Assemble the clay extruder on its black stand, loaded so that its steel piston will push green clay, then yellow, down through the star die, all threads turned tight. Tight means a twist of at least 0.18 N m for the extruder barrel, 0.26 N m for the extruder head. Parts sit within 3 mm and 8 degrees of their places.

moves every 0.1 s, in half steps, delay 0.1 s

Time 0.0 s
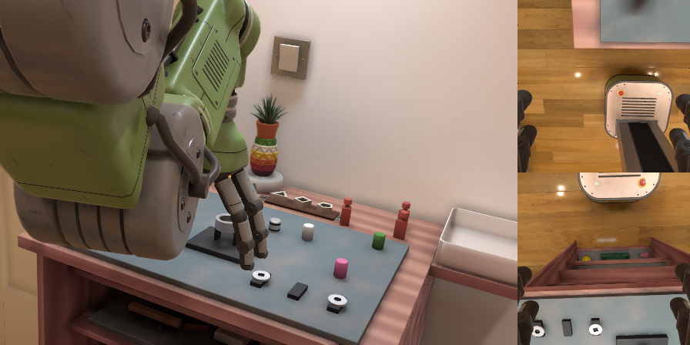C517 R489569408500600500410500544126t518426647i518574647m482574647r482426647e480525334 L414569447500600500590500456126t518574647i518426647m482426647r482574647e392527376

R499498498 L499498498
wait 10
Re500498500 Le501512502
Lt500499500i500501500m500501500r500499500
L501490497t500493500i500507500m500507500r500493500
L501476497t500488500i500512500m500512500r500488500
L499468498t500489500i500511500m500511500r500489500
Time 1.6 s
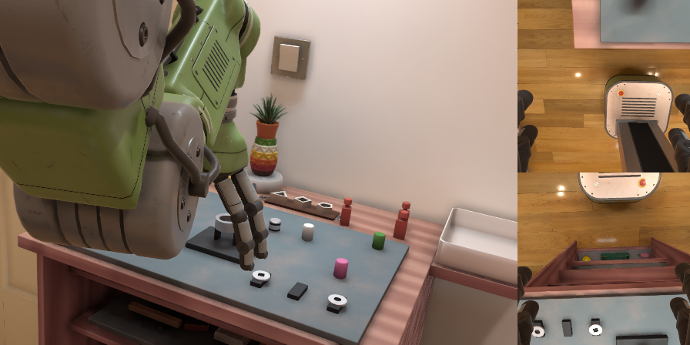C517 R489569408500600500410500544126t518426647i518574647m482574647r482426647e480525334 L414568447500600500590500456123t518570647i518431647m482431647r482569647e392527377

L499468498t500491500i500511500m500511500r500489500
L499480498t500494500i500511500m500511500r500489500
L499490498t500495500i500511500m500511500r500489500
Lt500495500i500511500m500511500r500489500
Lt500493499i500511497m500511497r500489497
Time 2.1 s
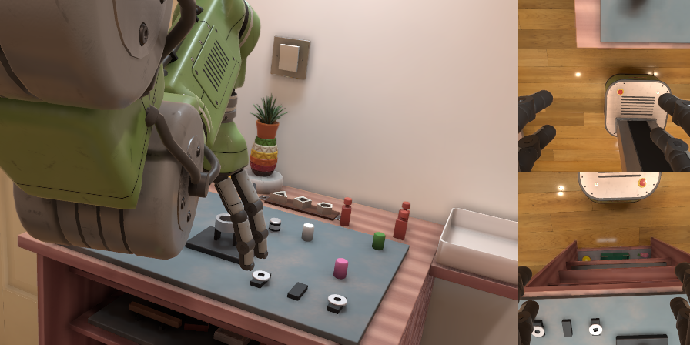C517 R489569408500600500410500544126t518426647i518574647m482574647r482426647e480525334 L414563447500600500590500456092t518556647i518448647m482448647r482552647e392524377

Lt500492500i500511493m500511493r500489493
L501500497t500492500i500512488m500512488r500488488
Lt500491497i500512486m500512486r500488486
Lt500491493i500511490m500511490r500489490
Lt500491490i500509495m500509495r500491495
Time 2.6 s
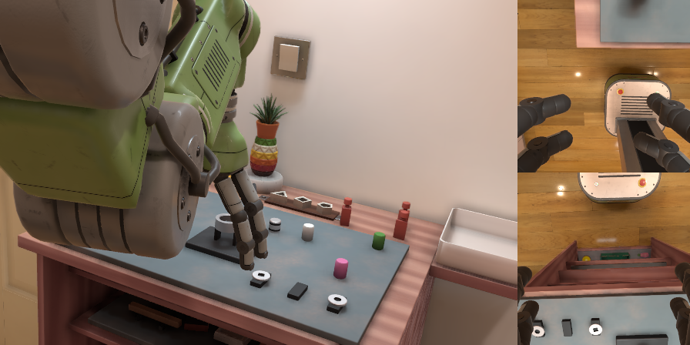C517 R489569408500600500410500544126t518426647i518574647m482574647r482426647e480525334 L414563447500600500590500456059t518543645i518468633m482468633r482532633e392524377

Lt500490488i500503499m500503499r500497499
Lt500489490i500503500m500503500r500497500
Lt500491494
Lt500497500
Lt500498502i500511496m500511496r500489496
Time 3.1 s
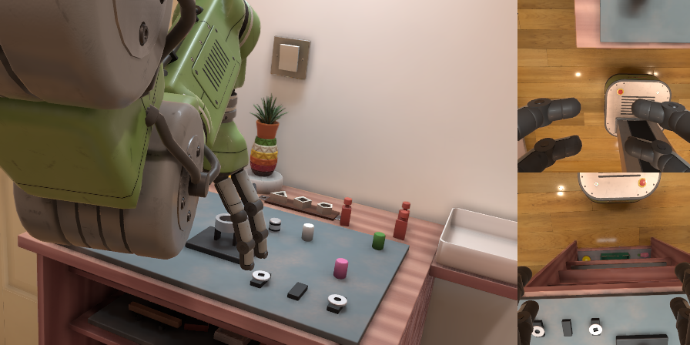C517 R489569408500600500410500544126t518426647i518574647m482574647r482426647e480525334 L414563447500600500590500456038t518528631i518474631m482474631r482526631e392524377

Lt500498500i500501500m500501500r500499500
Lt500498498i500498500m500498500r500502500 B501500500
Li500495502m500495502r500505502 B508499501
B520497502
B533495502
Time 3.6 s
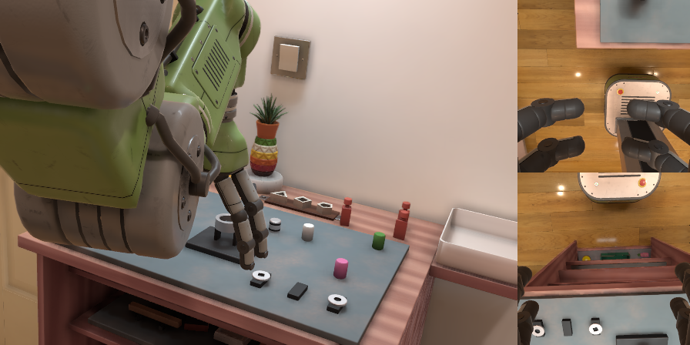C517 R489569409500600500410500544126t518426647i518574647m482574647r482426647e482525337 L415562448500600500590500456034t518526631i518475630m482475630r482525630e394524380

B543493503
B549492503
B551492504
B548492503
B540494503
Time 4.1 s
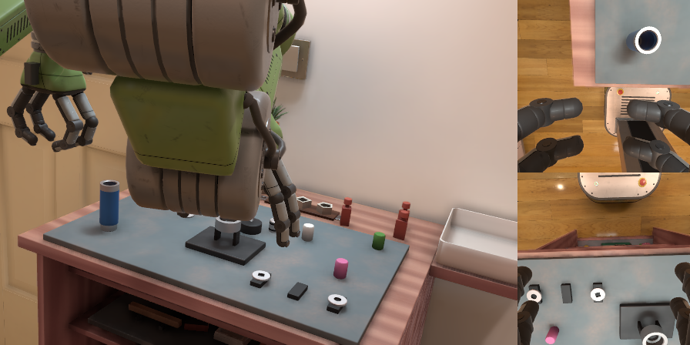C517 R503569431500600500410500543126t518426647i518574647m482574647r482426647e496525358 L428563469500600500590500457035t518526630i518475631m482475631r482525631e408524400

R494496490 B529495502
B516498502
hold
hold
hold
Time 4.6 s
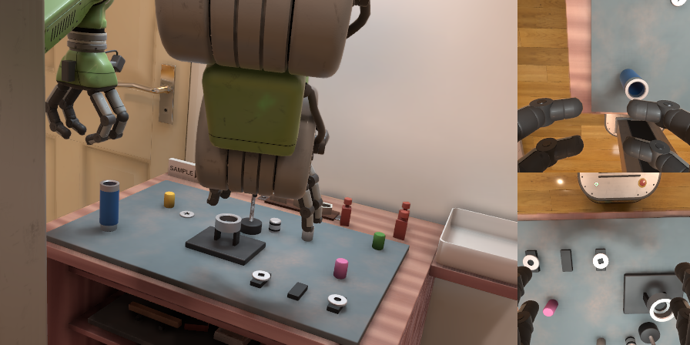C517 R508569439500600500409500542126t518426647i518574647m482574647r482426647e501525364 L433563477500600500591500458035t518526630i518475631m482475631r482525631e412524406

hold
hold
hold
hold
hold
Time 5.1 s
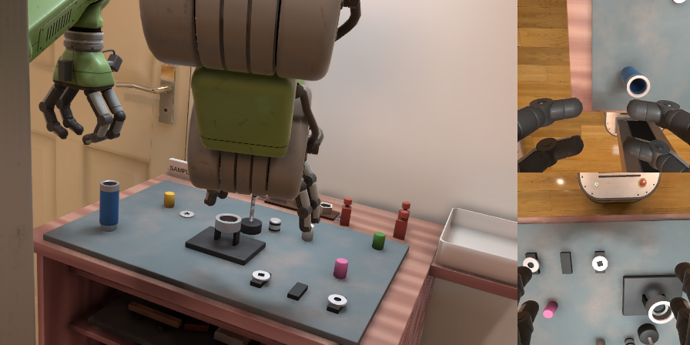C517 R508569439500600500409500542126t518426647i518574647m482574647r482426647e501525365 L433563477500600500591500458035t518526630i518475631m482475631r482525631e412524407

hold
hold
R508498502500484500500t500503500i500498500m500498500r500502500 L500500500500516500500
R521498514500468500500t500508500i500492500m500492500r500508500 L502504504500530500500e502498504
R541498525500460500500t500512500i500488500m500488500r500512500 L507506508500536500500
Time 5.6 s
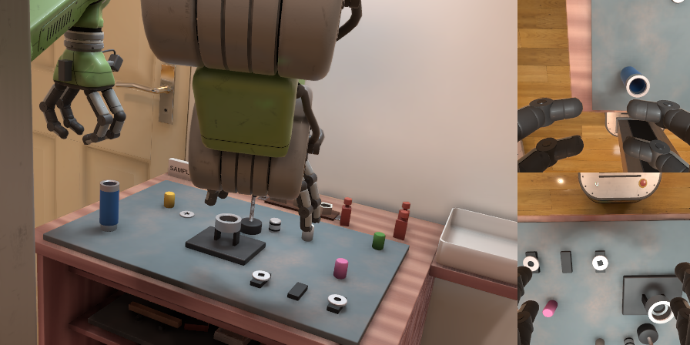C517 R509569440500600500406500535126t518428647i518572647m482572647r482428647e501526366 L433563477500600500587500451035t518526630i518475631m482475631r482525631e412524407

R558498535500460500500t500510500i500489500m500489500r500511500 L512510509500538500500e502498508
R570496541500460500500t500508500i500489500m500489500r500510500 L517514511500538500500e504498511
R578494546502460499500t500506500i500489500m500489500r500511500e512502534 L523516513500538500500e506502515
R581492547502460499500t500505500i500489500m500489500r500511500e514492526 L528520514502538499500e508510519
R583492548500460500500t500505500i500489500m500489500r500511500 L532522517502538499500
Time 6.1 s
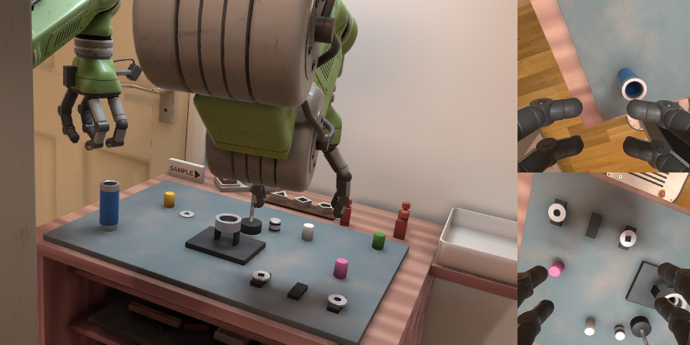C517 R526569450500600500400500499095t518443647i518554647m482554647r482446647e506525380 L437566481500600500566500425035t518526630i518475631m482475631r482525631e414525411

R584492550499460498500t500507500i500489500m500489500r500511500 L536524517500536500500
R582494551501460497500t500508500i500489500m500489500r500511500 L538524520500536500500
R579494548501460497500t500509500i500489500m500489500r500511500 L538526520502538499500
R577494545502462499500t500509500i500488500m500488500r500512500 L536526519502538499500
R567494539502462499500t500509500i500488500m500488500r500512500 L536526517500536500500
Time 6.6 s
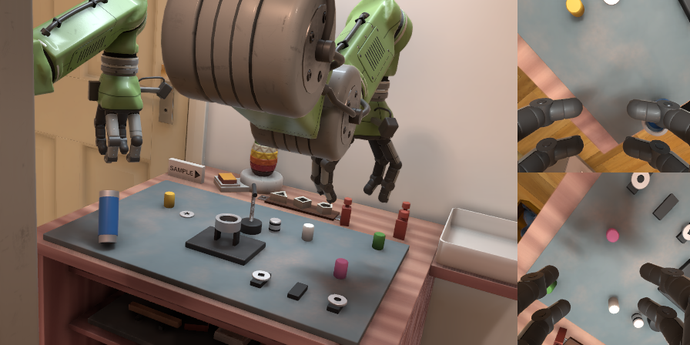C517 R547567463499600499407499464068t518454647i518538647m482538647r482462647e518522397 L447574486500600500537500407035t518526630i518475631m482475631r482525631e418528417

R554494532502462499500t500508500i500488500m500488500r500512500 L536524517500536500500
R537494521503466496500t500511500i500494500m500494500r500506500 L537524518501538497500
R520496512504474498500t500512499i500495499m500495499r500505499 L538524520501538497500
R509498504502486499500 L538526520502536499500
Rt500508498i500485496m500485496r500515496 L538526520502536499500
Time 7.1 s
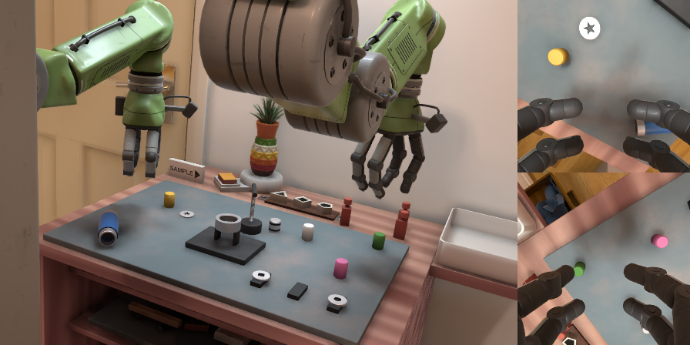C517 R558566470499600500421500438040t518470647i518526647m482526647r482474647e523520403 L457580492500600500504500400035t518526630i518475631m482475631r482525631e423531424

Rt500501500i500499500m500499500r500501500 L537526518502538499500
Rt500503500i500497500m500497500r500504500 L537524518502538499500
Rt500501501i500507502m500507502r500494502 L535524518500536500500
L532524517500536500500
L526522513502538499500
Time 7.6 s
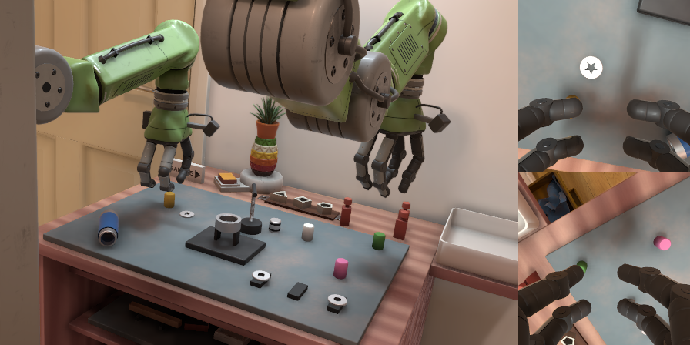C517 R558567470500600500421500438031t518475646i518522646m482522646r482478646e523520403 L467588497499600500470499404035t518526630i518475631m482475631r482525631e428531431

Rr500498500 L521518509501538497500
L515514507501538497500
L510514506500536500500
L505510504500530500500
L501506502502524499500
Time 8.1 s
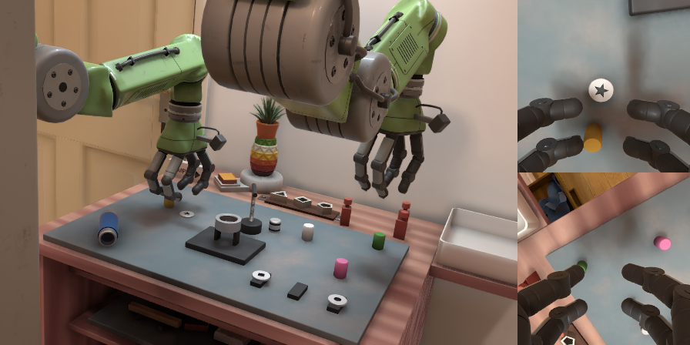C517 R558566470500600500421500438034t518475647i518525647m482525647r482476647e523520403 L472593500499600500440499420035t518526630i518475631m482475631r482525631e431531434

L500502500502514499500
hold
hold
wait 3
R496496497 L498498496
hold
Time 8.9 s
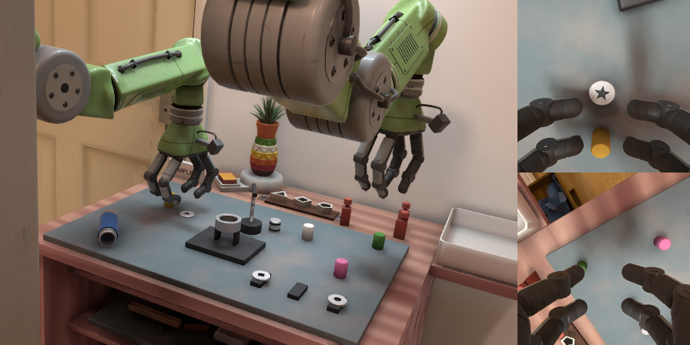C517 R558567470500600500421500438034t518475647i518525647m482525647r482476647e523520403 L472593500500600500434500425035t518526630i518475631m482475631r482525631e431532434

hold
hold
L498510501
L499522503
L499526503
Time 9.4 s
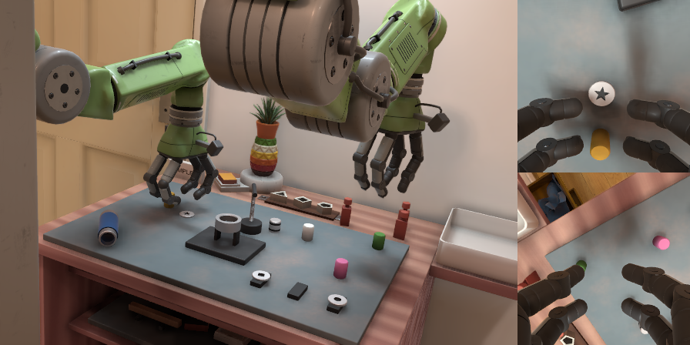C517 R558566470500600500421500438034t518475647i518525647m482525647r482476647e523520403 L472596500500600500434500425035t518526630i518475631m482475631r482525631e431532434

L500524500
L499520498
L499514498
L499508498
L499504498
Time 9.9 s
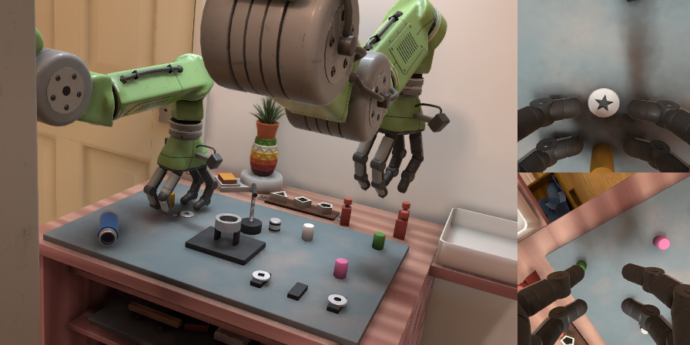C517 R558566470500600500421500438034t518475647i518525647m482525647r482476647e523520403 L472601500500600500434500425035t518526630i518475631m482475631r482525631e431533435

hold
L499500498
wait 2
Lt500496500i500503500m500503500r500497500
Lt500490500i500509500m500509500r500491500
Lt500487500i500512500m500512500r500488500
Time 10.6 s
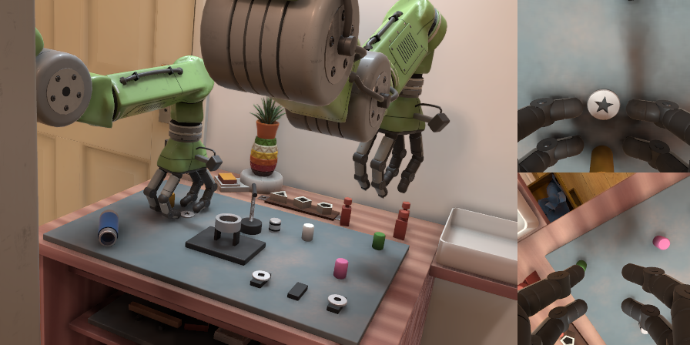C517 R558566470500600500421500438034t518475647i518525647m482525647r482476647e523520403 L472601500500600500434500425028t518522630i518478631m482478631r482522631e431533435

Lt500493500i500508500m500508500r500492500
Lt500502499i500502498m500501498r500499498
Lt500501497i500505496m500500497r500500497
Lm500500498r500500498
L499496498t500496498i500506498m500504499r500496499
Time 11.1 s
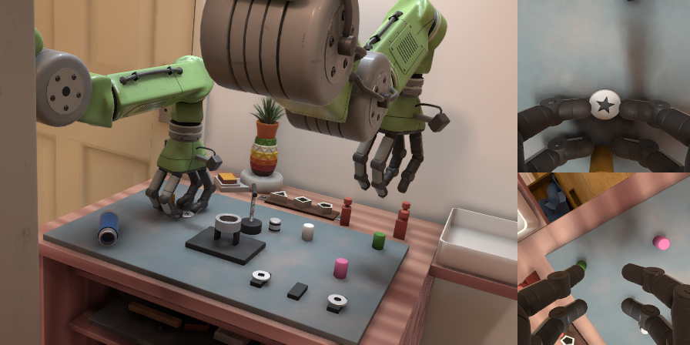C517 R558566470500600500421500438034t518475647i518525647m482525647r482476647e523520403 L472601500500600500434500425021t518520630i518482630m482485628r482515628e431533435

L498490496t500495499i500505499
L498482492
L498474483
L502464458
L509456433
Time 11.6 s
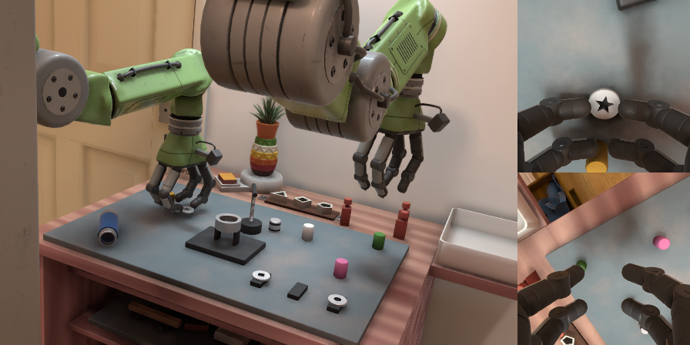C517 R558566470500600500421500438034t518475647i518525647m482525647r482476647e523520403 L472596497500600501434501425021t518519630i518482631m482488628r482512628e430533431

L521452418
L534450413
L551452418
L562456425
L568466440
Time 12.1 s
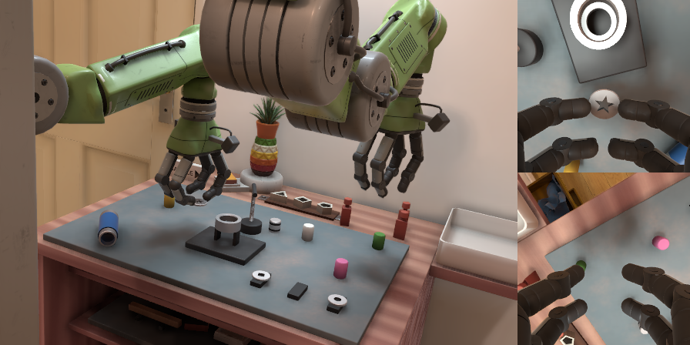C517 R558566470500600500421500438034t518475647i518525647m482525647r482476647e523520403 L482584476500600501434501425021t518519630i518482631m482488628r482512628e429532421

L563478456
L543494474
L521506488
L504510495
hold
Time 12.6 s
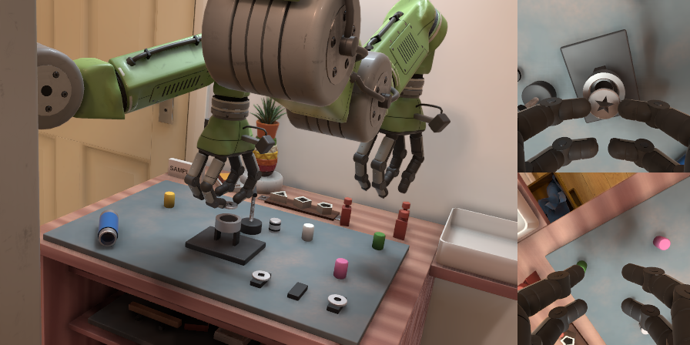C517 R558566470500600500421500438034t518475647i518525647m482525647r482475647e523520403 L492582470500600500434500425021t518519630i518482631m482488628r482512628e433530421

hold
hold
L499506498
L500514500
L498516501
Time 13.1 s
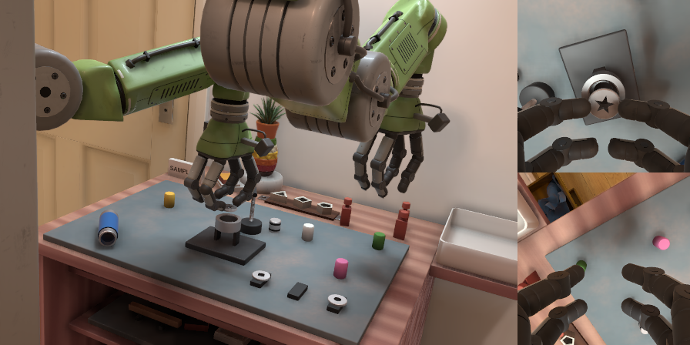C517 R558566470500600500421500438034t518475647i518525647m482525647r482475647e523520403 L492584470500600500434500425021t518519630i518482631m482488628r482512628e433531421

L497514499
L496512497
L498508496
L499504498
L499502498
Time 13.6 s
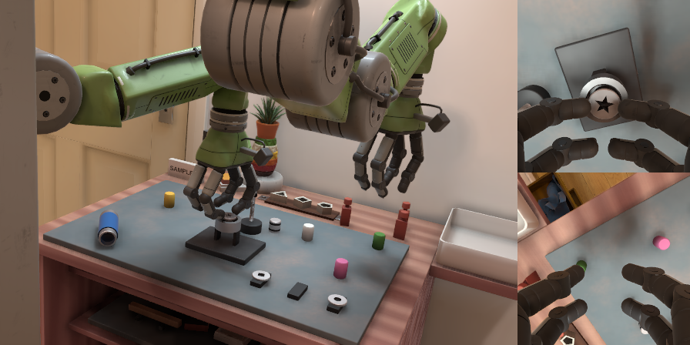C517 R558566470500600500421500438034t518475647i518525647m482525647r482475647e523520403 L492587470500600500434500425021t518519630i518482631m482488628r482512628e433531420

hold
hold
Lt500497499i500505498
Lt500499499i500502499
Lt500501500i500499500m500499500r500501500
Lt500502500i500498500m500498500r500502500
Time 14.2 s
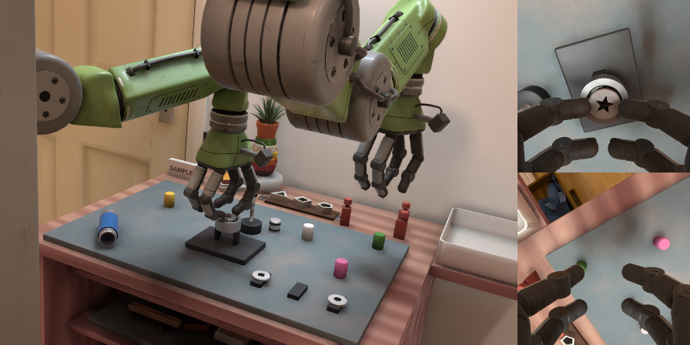C517 R558566470500600500421500438034t518475647i518525647m482525647r482476647e523520403 L492587470500600500434500425021t518519630i518482631m482488628r482512628e433532420

Lt500503500i500497500m500497500r500503500
Lt500506500i500494500m500491501r500509501
Lt500504500i500496500m500490502r500510502
hold
hold
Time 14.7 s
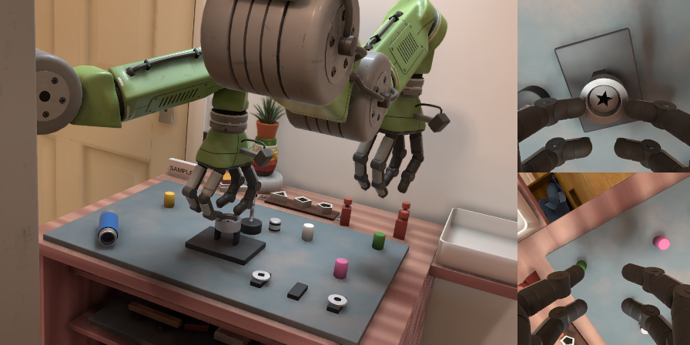C517 R558566470500600500421500438034t518475647i518525647m482525647r482476647e523520403 L492587470500600500434500425031t518524630i518477631m482479629r482521629e433532420

Lm500498501r500502501
hold
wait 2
L497494499
L497486499
L497476499
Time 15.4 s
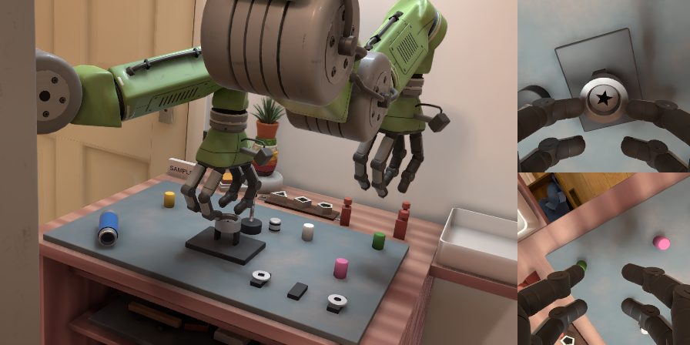C517 R558566470500600500421500438034t518475647i518525647m482525647r482476647e523520403 L492586470500600500434500425032t518524630i518476631m482477631r482523631e433531420

L499470498
L499474498
L499480498
hold
hold
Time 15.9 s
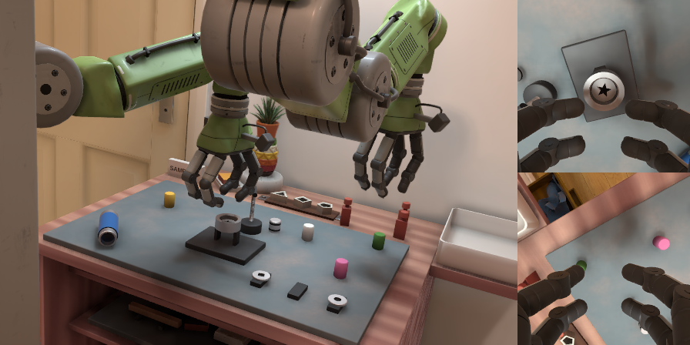C517 R558566470500600500421500438034t518475647i518525647m482525647r482476647e523520403 L492581470500600500434500425032t518524630i518476631m482477631r482523631e433529421

hold
L487498500500510500500e496508500
L472498504500520500500e487512498
Re502500504 L449496507500524500500e476514493
L433494511500524500500
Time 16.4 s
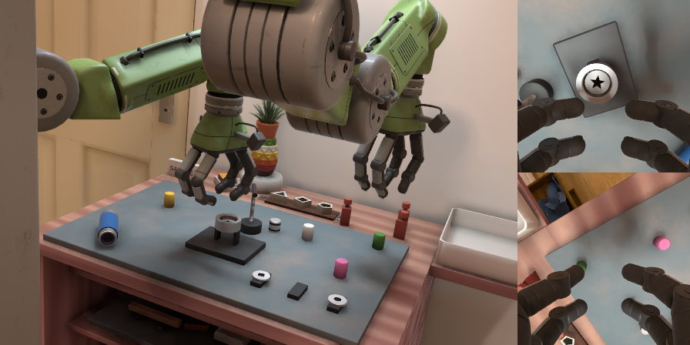C517 R558566470500600500421500438034t518475647i518525647m482525647r482475647e523521403 L487580471500600500426500433032t518524630i518476631m482477631r482523631e430531420

L427496513500524500500
L433496511500524500500
L449496507498522501500
L468498504499516503500
L487500500501508502500
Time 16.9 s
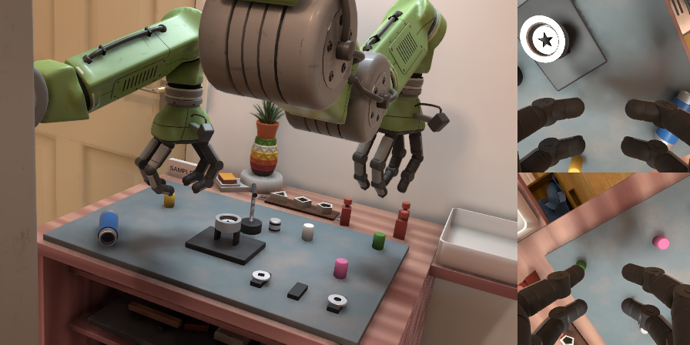C517 R558566470500600500421500438034t518475647i518525647m482525647r482475647e523520403 L472580474500600500414500449032t518524630i518476631m482477631r482523631e423533416

L497500499
hold
L499498498
Lm500499500r500501500
Lt500505506i500494505m500494506r500506506
Lt500520515i500479514m500479515r500521515
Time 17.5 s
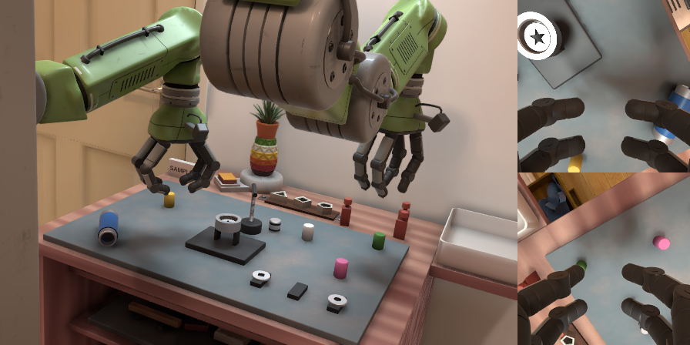C517 R558566470500600500421500438034t518475647i518525647m482525647r482475647e523520403 L472580474500600500414500449034t518525632i518475632m482475632r482525632e423533416

Lt500538516i500461516m500461516r500539516
Lt500539509i500457509m500458509r500542509
Lt500528502i500471502
Lt500515499i500486499m500486499r500514499
Lt500506499
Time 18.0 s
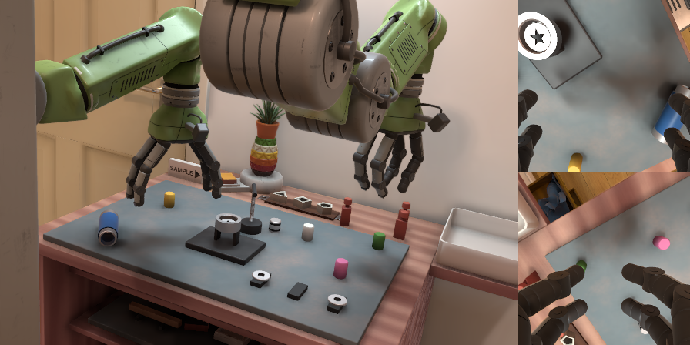C517 R558566470500600500421500438034t518475647i518525647m482525647r482475647e523520403 L472580474500600500414500449126t518573647i518427647m482427647r482573647e423533416

hold
L499500498500502500500t500496500i500503500m500503500r500497500
L497500499500504500500t500491500i500509500m500509500r500491500
L496500500500506500500t500488500i500511500m500511500r500489500
L491500500500506500500t500490499i500511499m500511499r500489499
L488500500500506500500t500493499i500510499m500510499r500490499
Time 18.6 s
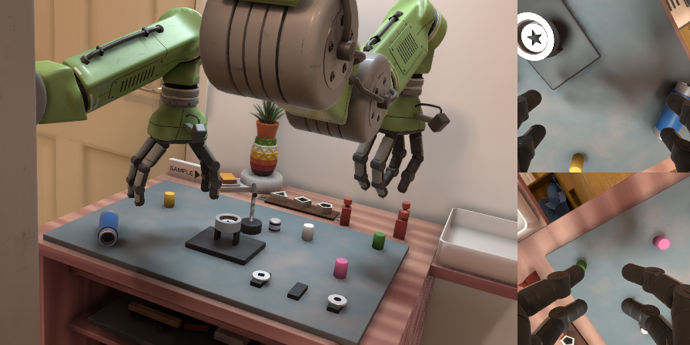C517 R558566470500600500421500438034t518475647i518525647m482525647r482475647e523520403 L471580474500600500412500453107t518561647i518438647m482438647r482562647e423533416

L484500500500506500500t500495500i500511500m500511500r500489500
L482502501500508500500t500495500i500512500m500512500r500488500
L479504503500508500500t500494500i500512500m500512500r500488500
L475504505500506500500t500493500i500512500m500512500r500488500
L471504505500506500500t500492500i500512500m500512500r500488500
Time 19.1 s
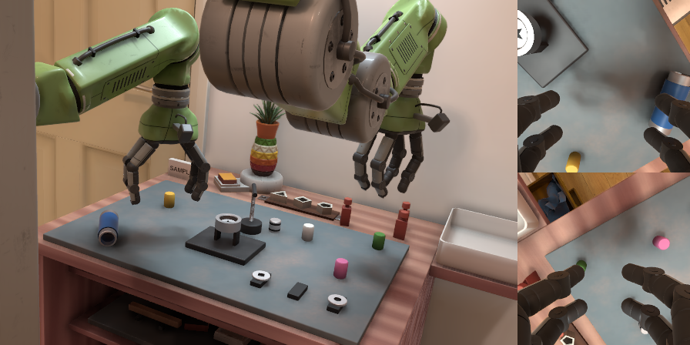C517 R558566470500600500421500438034t518475647i518525647m482525647r482475647e523520403 L467581475500600500409500458081t518552646i518455647m482455647r482545647e421534415

L468506504500508500500t500491500i500512500m500512500r500488500
L463506504500508500500t500491500i500512500m500512500r500488500
L463506504500506500500t500491500i500505500m500505500r500495500
L463506504500506500500t500490500i500505500m500505500r500495500
L464506506500506500500t500489500
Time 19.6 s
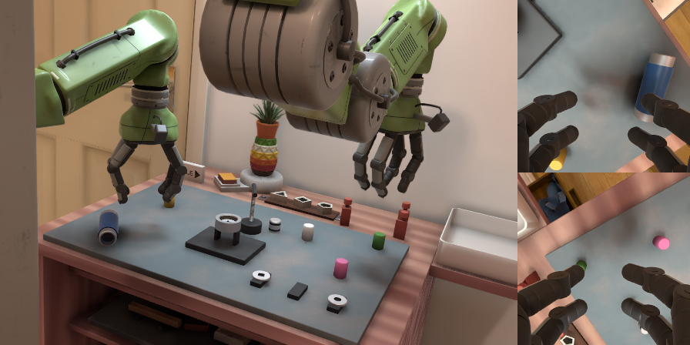C517 R558566470500600500421500438034t518475647i518525647m482525647r482475647e523520403 L458583476500600500407500464054t518538646i518468647m482468647r482532647e417536413

L464506506500508500500t500498500i500507499m500507499r500493499
L466506505501508502500t500499500i500501500m500501500r500499500
L470504503501506502500t500499500i500501500m500501500r500499500
L474504503500506500500t500494499i500504499m500504499r500496499
L476504502500508500500t500498500i500499500m500498500r500502500
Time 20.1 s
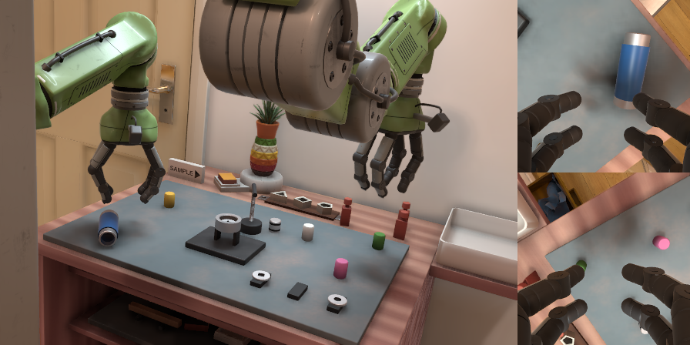C517 R558566470500600500421500438034t518475647i518525647m482525647r482475647e523520403 L450584478500600499405500470044t518532646i518472646m482472646r482528646e415537411

L479504503500508500500t500498500m500498500r500502500
L482504501501506502500
L485502501501506502500
L487500500500506500500
L489500501502508499500
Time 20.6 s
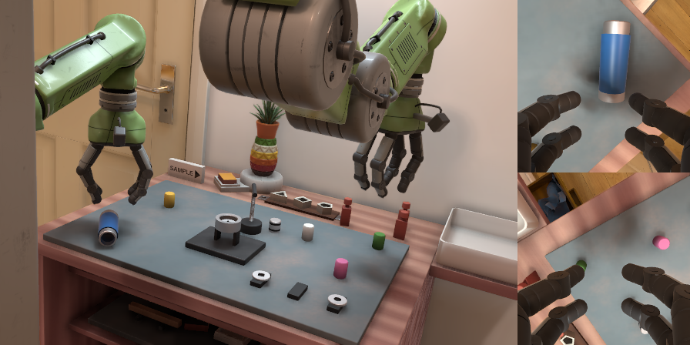C517 R558566470500600500421500438034t518475647i518525647m482525647r482475647e523520403 L445585479500600500403500476043t518530646i518471646m482471646r482529646e414538410

L493500499502506499500
L495500498500504500500
hold
hold
hold
L497508499500498500500
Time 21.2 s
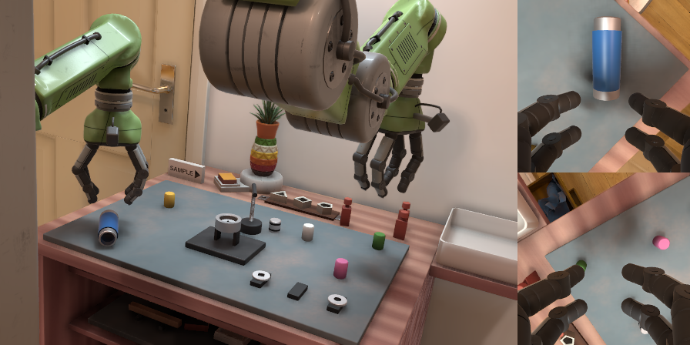C517 R558566470500600500421500438034t518475647i518525647m482525647r482475647e523520403 L444585479500600500402500480043t518530646i518471646m482471646r482529646e414538410

L495520498500496500500
L494530497
L496532497
L499530498
L499526498
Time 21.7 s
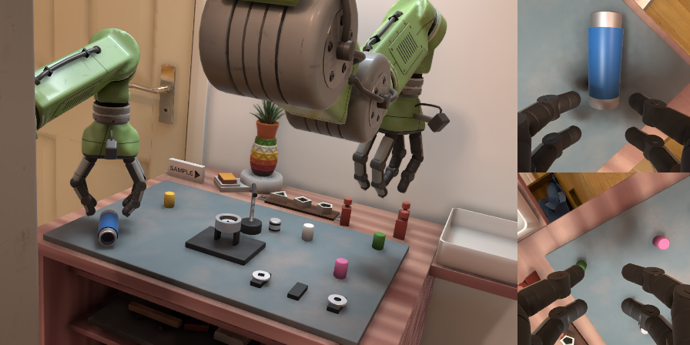C517 R558566470500600500421500438034t518475647i518525647m482525647r482475647e523520403 L444593479500600499403500478043t518530646i518471646m482471646r482529646e414540409

L499518498
L498510496
hold
hold
L499500498
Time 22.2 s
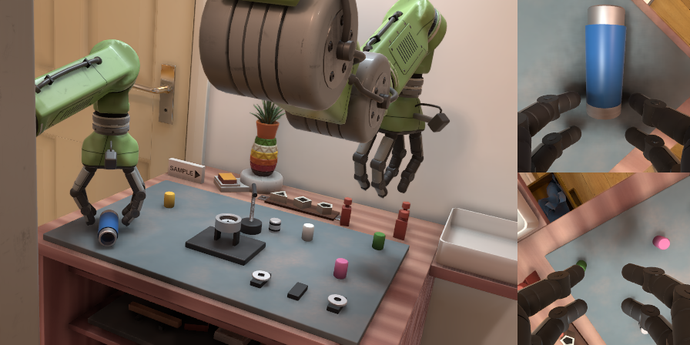C517 R558566470500600500421500438034t518475647i518525647m482525647r482475647e523520403 L444595479500600500402500478043t518530646i518471646m482471646r482529646e413540408

hold
Lt500498500i500502500m500502500r500498500
Lt500492500i500508500m500508500r500492500
Lt500494500i500505500m500505500r500495500
Lt500496499i500506499m500506499r500494499
Lt500499500i500501500m500501500r500499500
Lt500496500i500504500m500504500r500496500
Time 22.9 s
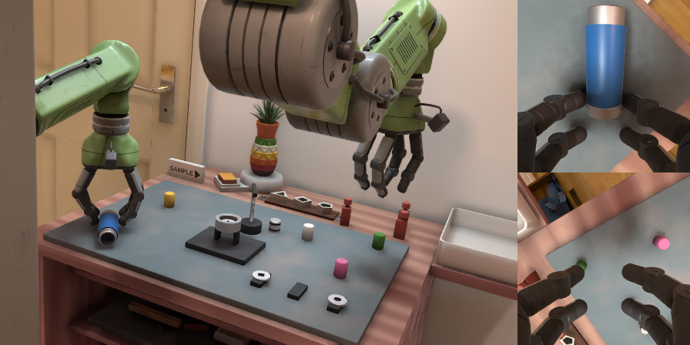C517 R558566470500600500421500438034t518475647i518525647m482525647r482475647e523520403 L444595479500600500402500478030t518524646i518477646m482477646r482523646e413540408

Lt500497501m500503501r500497501
Lt500501500i500499500m500504500r500496500
Lt500499499i500503499m500501499r500499499
Lt500495498i500508498m500506498r500494498
Lt500491497i500513496m500510496r500490496
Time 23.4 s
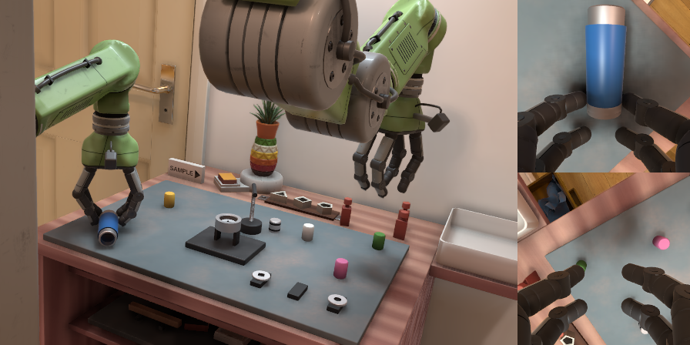C517 R558566470500600500421500438034t518475647i518525647m482525647r482475647e523520403 L443595479500600500402500478028t518522646i518478646m482481645r482519645e413540408

Lt500491498i500513496m500510497r500490497
L499498498t500490498i500513496m500507498r500493498
L499494498i500514496
L499488498
L501478497t500491497
